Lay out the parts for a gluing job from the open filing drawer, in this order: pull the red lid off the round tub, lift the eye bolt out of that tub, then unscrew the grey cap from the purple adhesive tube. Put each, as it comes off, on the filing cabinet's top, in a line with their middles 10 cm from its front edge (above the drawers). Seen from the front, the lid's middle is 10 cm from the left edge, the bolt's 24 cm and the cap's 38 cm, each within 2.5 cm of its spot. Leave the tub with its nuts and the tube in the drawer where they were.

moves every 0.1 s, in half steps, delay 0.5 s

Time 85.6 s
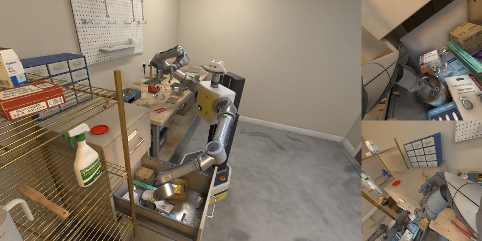C529 R480592551493564424400501510049t513518634i525583636m507584635r489584631e459581652 L466749428494599509596508472000t517457633i518442634m507453574r489455566e560653441

Lt500498499
Lt500498499
hold
hold
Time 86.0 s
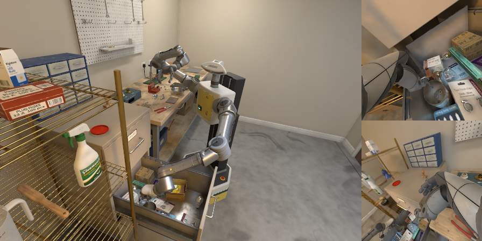C529 R480592551493564424400501510049t513518634i525583636m507584635r489584631e459581652 L466738428494599509596508473000t517457633i518442634m507452572r489455564e563644438

hold
L502476506498498501500
L501452509498496501500
L500420512498494501500
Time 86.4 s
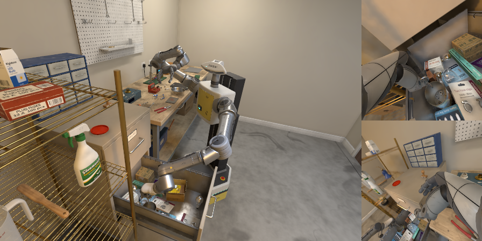C529 R480592551493564424401501510049t513518634i525583636m507584635r489584631e459580652 L466735428494599509596508472000t517457633i518442634m507452572r489455564e564642438

L501402516500492500500t500497499e511416491
L501390516500490500500t500497499
L501390516499490498500t500496499i501504499m500500499
L501392516499490498500t500495499i501505499m500500498r500499499
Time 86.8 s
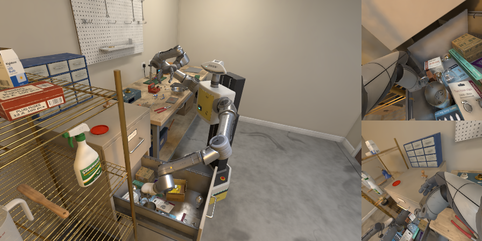C529 R480592551493564424401501510049t513518634i525583636m507584635r489584631e459580652 L466734429494599509596508473000t517457633i518442634m507452572r489455564e564641437

L499392517499490498500t500494498i501506498m500500497r500499498
L499390517498490501500t499502501i499497501m500501509r500502508e515424509
L502390518498490501500t500498499i500501499m500501509r500502507e517428511
L502390518500490500500t500494498i501506498m500500504r500501503e519438511
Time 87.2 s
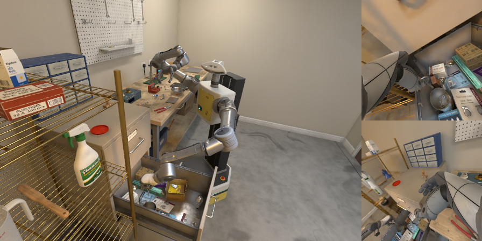C529 R480592551493564424401501510049t513518634i525583636m507584635r489584631e459581652 L466716431493599508597509478000t517456633i518442634m507452572r489455564e568624435

L502392518499490498500t500499500i500501500m499500502r500500502
L499392517499490498500t500496499i501504499m500500499r500500499
L500392519499492498500t500491497i501508497m500500497r500500497
L502392518500492500500t501491497r500500497e515460512
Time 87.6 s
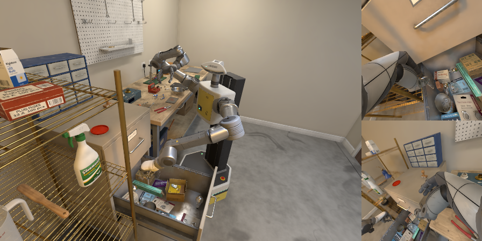C529 R480592551493564424400501510049t513518634i525583636m507584635r489584631e459581652 L466694433493600507599508485000t517456633i518442635m507453572r489455564e572607436

L502392518498490501500t500492497i501508497m500500497r500500497e513458513
L501392516497490499500t500492497m500500497r500500497e509462513
L499392517497490499500t500492497m500500497e504464514
L497394521499490498500t500492497m500500497r500499497e501466516
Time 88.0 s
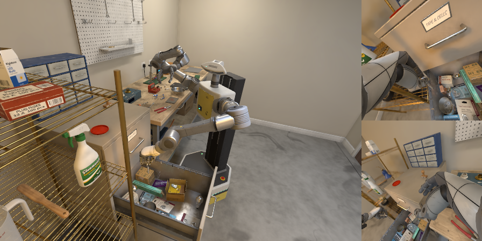C529 R480592551493564424400501510049t513518634i525583636m507584635r489584631e459581652 L466673436492600505599508492000t517457634i518442635m507453578r489456570e578595439

L494396523499488498500t500494498i501506498m500500497r500499497e495464518
L486402530497484499500t500493498i501507498m500500497e484464520
L478408536497478499500t500493497i501508497m500499497r500499498e475460524
L471416543497474499500t500492497e464458529
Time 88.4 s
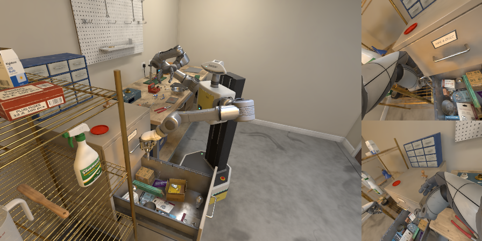C529 R480592551493564424401501510049t513518634i525583636m507584635r489584631e459580652 L466651439492600504600508499000t518455633i518443634m507453574r489456565e582587441

L464420547496472501500t499500500i500499500m500501511r500502510e454454535
L461422550494472499500t500496499i501504499m500501509r500502508
L461422550494472499500t500496499i501504499m500500503r500500503
L459424551496472501500t500497499i500503499m500500497r500499497
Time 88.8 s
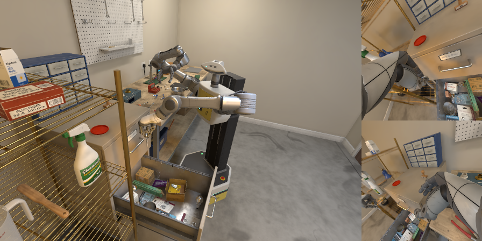C529 R480592551493564424401501510049t513518634i525583636m507584635r489584631e459581652 L465633443492600502600508506000t518455633i518443634m507453571r489455562e582580444

L458432549496472501500t500496499i500504499m500500497
L452450548496474501500t500495498i500505498m500500497r500499497
L444470546496476501500t500496499i501504499m500500497e426470558
L436492544496480501500t500498499i501502499m500499497e420482560
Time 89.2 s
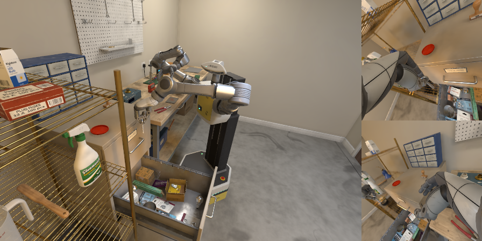C529 R480592551493564424401501510049t513518634i525583636m507584635r489584631e459581652 L457614452493600498596508526000t518456633i518442635m507453577r489457568e575571451

L430506543496484501500t500497499i501503499m500499499e416494557
L428516540497484499500t500496498i500504498e412508555
L427518538498486501500t500497499i500502499e413512557
L435522535497488502500t500496499i500503499
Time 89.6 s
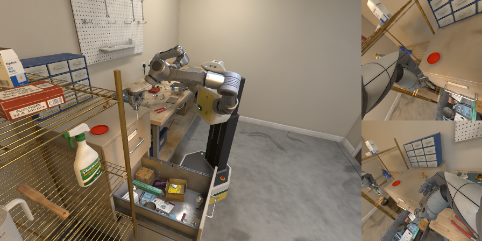C529 R480592551493564424401501510049t513518634i525583636m507584635r489584631e459581652 L448601461493600494589508545000t518456634i518443635m507453573r489456565e563563461

L447524532497488502500t500495499i501505499
L463528524t500494498i501506498m500500498r500499499
L475528516498496501500t500494498r500499498
L486532512t500497499i500503499
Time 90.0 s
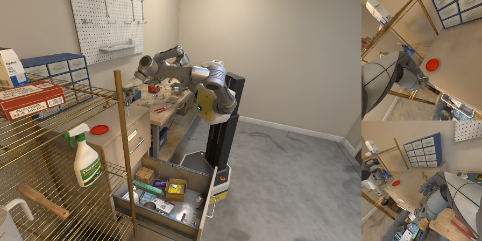C529 R480592551493564424401501510049t513518634i525583636m507584635r489584631e459580652 L434601469495600492583509556000t518456633i518443635m507452571r489455563e547560472

L492530510m500500501r500501500
L494528513t500497499r500501502
L491522515t500497499m500501502
L487518520t500497499
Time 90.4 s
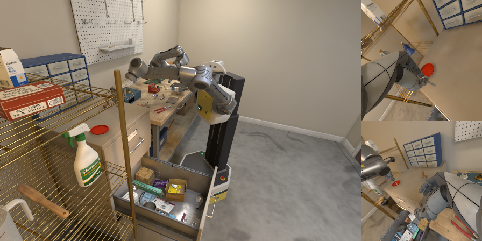C529 R480592551493564424401501510049t513518634i525583636m507584635r489584631e460580652 L423606475496599490578510562000t518456634i518443635m507452571r489455563e534563481

L485514524t500497499
L485512524t500497499e475510524
L484510523t500497499m500500501e476510525
L485512524t500497499
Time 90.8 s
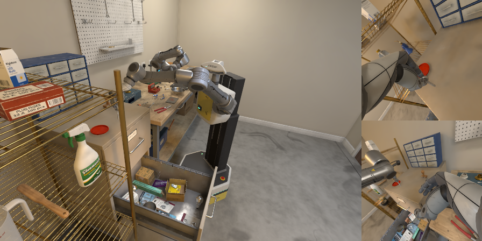C529 R480592551493564424401501510049t513518634i525583636m507584635r489584631e460580652 L419612478496599489577510562000t518456633i518443635m507452570r489454562e531566482

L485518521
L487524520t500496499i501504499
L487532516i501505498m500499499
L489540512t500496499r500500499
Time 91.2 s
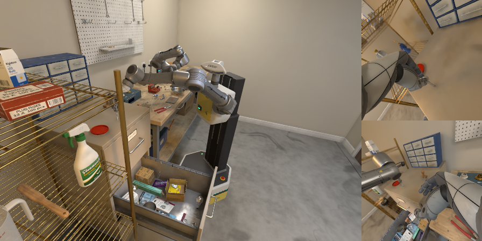C529 R480592551493564424401501510049t513518634i525583636m507584635r489584631e460581652 L416616482496599489577510562000t518456634i518443635m507453571r489455564e527568485

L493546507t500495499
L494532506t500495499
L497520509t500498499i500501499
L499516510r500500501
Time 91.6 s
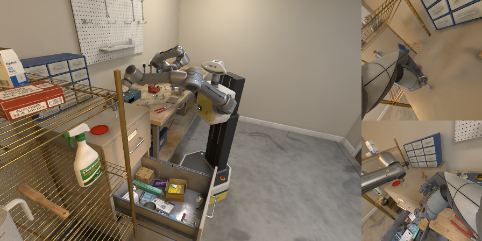C529 R481592552493564424401501510049t513518634i525583636m507584635r489584631e459581652 L412618487495599489577511562000t518456633i518443635m507453572r489455564e523569489

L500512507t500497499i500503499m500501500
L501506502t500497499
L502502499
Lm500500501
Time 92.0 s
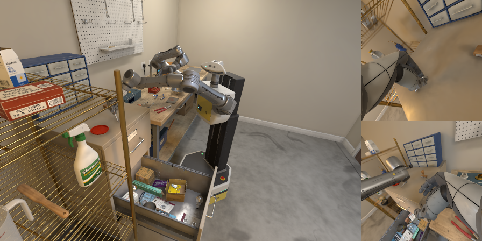C529 R480592551493564424401501510049t513518634i525583636m507584635r489584631e459581652 L409626489496599489577510562000t518455634i518444634m507452571r489455563e520572490

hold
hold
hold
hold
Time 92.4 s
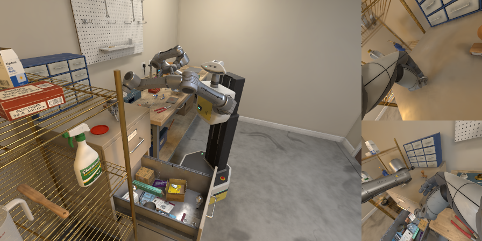C529 R480592552493564424401501510049t513518634i525583636m507584635r489584631e460581652 L408628491496599489577510562000t517456634i518443635m507452572r489455563e519574490

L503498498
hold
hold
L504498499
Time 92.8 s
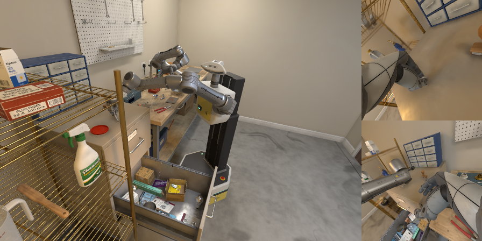C529 R480592552493564424401501510049t513518634i525583636m507584635r489584631e460581652 L408629491495599489577510562000t517456634i518443635m507452572r489455564e519574490

hold
L504500499t500498499i500502499r500500501
L503502501t499503500i499497500m499500502r500501504
Lt499504501i499495501r500501506
L503500501t499509501i499490501m500502505r500501506
Lt498510501i498489501m500502505r500501504
Lt498511500i499488500m500501504
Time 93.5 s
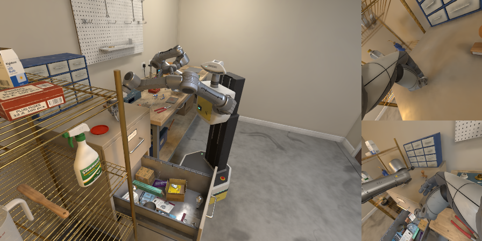C529 R480592551493564424401501510049t513518634i525583636m507584635r489584631e460581652 L409629491495599489577510562000t517456634i518443635m507452572r489455564e519574490

hold
Lm500499501
Lm500499501
hold
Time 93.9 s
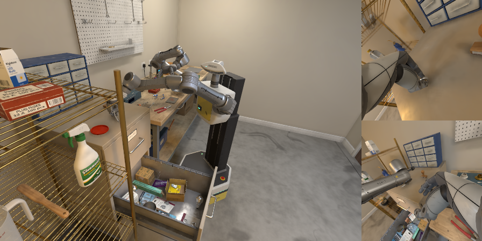C529 R480592551493564424401501510049t513518634i525583636m507584635r489584631e460581652 L408629491495599489577510562002t516463635i517436635m507454577r489456570e519574490

L504486499t500503500i500498500
L504464499i500498500e499490513
L503444501t500503500i500498500
L503438501t500504500i500497500
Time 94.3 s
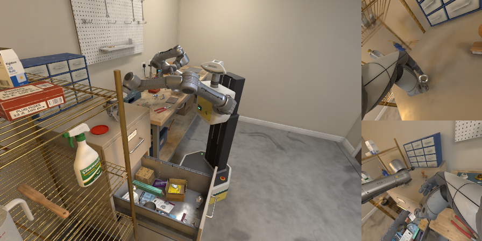C529 R480592551493564424401501510049t513518634i525583636m507584635r489584631e460581652 L408629491495599489577510562015t515471634i516427635m507454579r489457571e519574490

L503438501
L503440498t499504500i499495500
L503452498i500496500
hold
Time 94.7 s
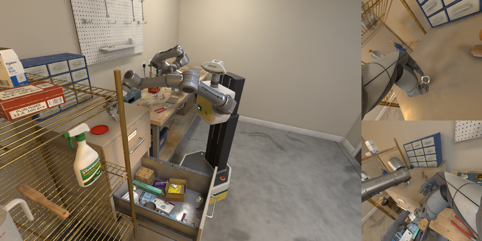C529 R480592551493564424401501510049t513518634i525583636m507584635r489584631e460581652 L409625490495599489578510562019t515474634i517425635m507453580r489457571e520573491

hold
hold
hold
hold
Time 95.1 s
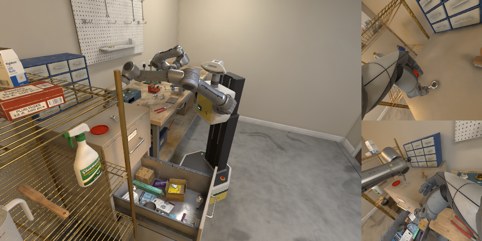C529 R480592551493564424401501510049t513518634i525583636m507584635r489584631e459580652 L409613490495599489577510562025t514478634i516420635m507453580r489457571e520570493

hold
Lt499504500i500496501m500500504r500500501
Lt498513501i502485502m499498521r500502514
Lt496523500i505476500m498476544r498492540
Lt496525499i506477499m499443548r498452557
Lt497518498i506484498m501440531r498432543
Lt499509498m502464510r500447518
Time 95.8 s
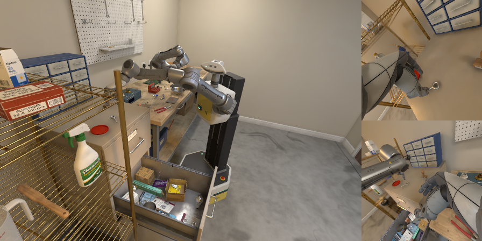C529 R480592551493564424401501510049t513518634i525583636m507584635r489584631e459580652 L409611491495599489577510562027t514479634i517419635m507453580r489457571e520569494

Lm501484500r502473500
Lr501489498
L507498500i500501500m500496499r501494499
L522498497503506501500
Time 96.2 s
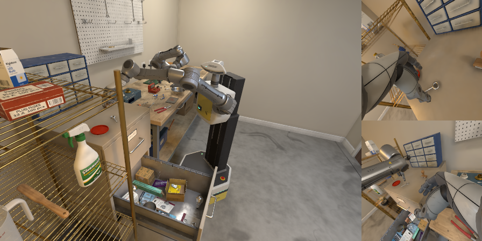C529 R480592551493564424401501510049t513518634i525583636m507584635r489584631e459580652 L408611491495599489577510562073t510501635i521395636m505429626r487447615e520569494

L543498493503514501500t500498501i500502501m500501500r500501500e539478460
L571498487504526499500m500502500r500502500
L592500488506534498500t501496500i500503500r500501500
L603502485508538497500t500497501i500501500m500500501r500502500
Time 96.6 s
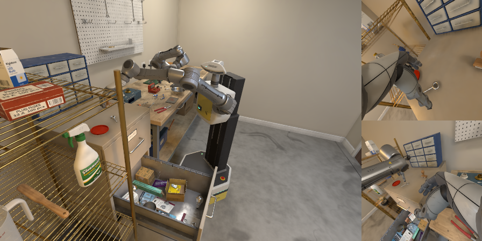C529 R480592551493564424401501510049t513518634i525583636m507584635r489584631e459580652 L408611491495599489577510562104t509510633i525388635m506389636r488390632e520569494

L603502485507538496500t500493502i500504501m500502501r500504500
L601504487507538496500t500499500i500501500m500503500r500502500e590502422
L599504488508538497500t500497500i500502500m500500499r500504500e592508428
L599504488508538497500t499504498i500498499m500499499r500501500e589516435
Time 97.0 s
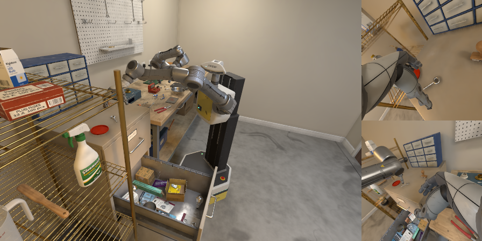C529 R480592552493564424400501510049t513518634i525583636m507584635r489584631e460581652 L416612490494599491583510555104t509509633i525389635m506389635r488388632e529565486

L598506489508538495500t500500499i500502499m500502499r500504500e583526441
L588514488508540495500t500498500i500503500m500505500e573530447
L576522489507540496500t501496500i500504500m500506500r500503500
L563534490507538496500t500496501m500502501
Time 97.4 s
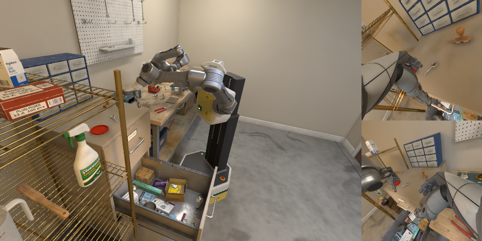C529 R480592551493564424400501510049t513518634i525583636m507584635r489584631e459581652 L436613487494600496595507532095t510503635i524393636m506391636r488392632e549563468

L552542495507538496500t500492501i500504501m500502501r500502500
L540554495508538497500t500499500i500502500m500502500
L531560496508538497500t500499500m500501500r500502500
L526564495508538497500t500504499i500499499r500501500
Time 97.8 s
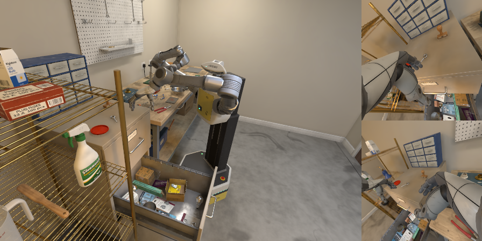C529 R481592551493564424400501510049t513518634i525583636m507584635r489584631e459581652 L455614486496600503600504505093t510504634i524395635m506393635r489395632e567567456

L526566495507538496500t500499500i500501500m500503500r500502500e494540480
L526566495507538496500t500498500m500502500e491538482
L525564498506538498500t500500499m500501500r500501500e487540484
L525564498506538498500t500498500i501502500m500502500r500502500e485542484
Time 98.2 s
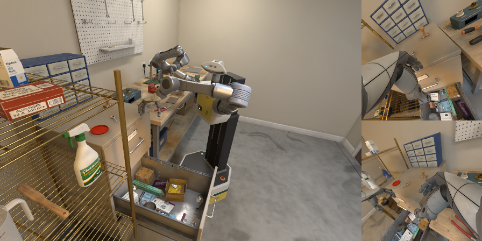C529 R480592551493564424400501510049t513518634i525583636m507584635r489584631e459581652 L466623484499600508598503479083t511497635i524399636m506397636r489397632e576575448

L525566498505538497500t500498500i500502500r500502500e481544486
L524566496507538496500t500499500i501500500m500501500r500501500e475544488
L524566496508538497500t500497500i500502500m500503500r500502500e473546489
L524564496506538498500t500497500m500501500
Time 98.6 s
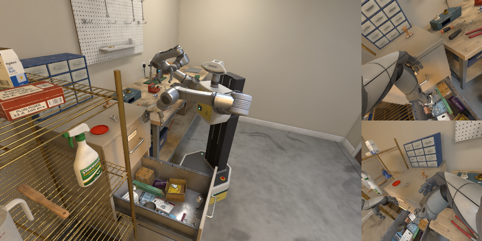C529 R480592551493564424400501510049t513518634i525583636m507584635r489584631e459581652 L471637483503599512588503453083t511498634i524400635m506399635r489399632e577583444

L525564498506538498500t500499500i500501500r500501500
L526566500505538497500m500501500r500502500
L525566498505538497500t500496500i500503500m500502500r500502500
L523566499506538498500t500499500i500501500m500501500r500501500e464542500
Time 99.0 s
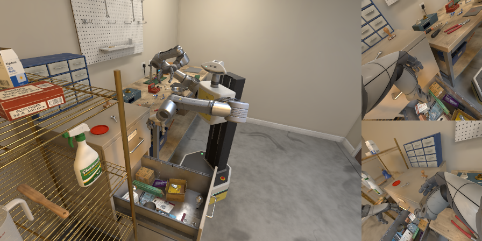C529 R480592551493564424401501510049t513518634i525583636m507584635r489584631e459581652 L477650483509599515573504432079t511497634i525402636m506401636r489401632e574591441

L523568499506538498500t500501500i500499500r500502500
L521572503505538497500t500496500i500502500m500502500
L520578509505536497500t500499500i500501500m500501500r500501500
L516588513505536497500t500500499i499500500r500501500e450554511
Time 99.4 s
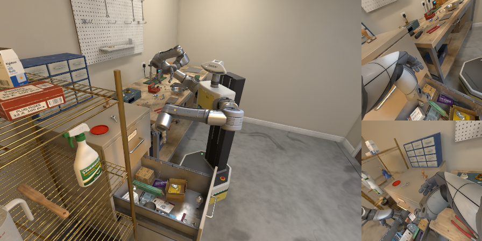C529 R480592551493564424401501510049t513518634i525583636m507584635r489584631e459581652 L481662482513598516555507417076t511495634i525403636m506402636r489403632e569601439

L514594517506538498500t500496500i500502500m500502500r500502500e443560516
L511600521505538497500t500499500i500501500m500501500r500501500e438564522
L511600524503536498500t500498500i501500500r500502500
L508584523503530498500t500495500i500502500m500502500r500501500
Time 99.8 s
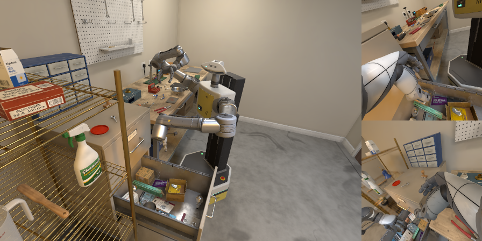C529 R480592551493564424401501510049t513518634i525583636m507584635r489584631e459580652 L486678481520597516527510404074t511493634i525404636m506404636r489405632e563610438

L506560517503522501500t500499500i500501500
L503530508501512502500t500499500m500501500
L502510503t500503500i500501500m500501500
hold
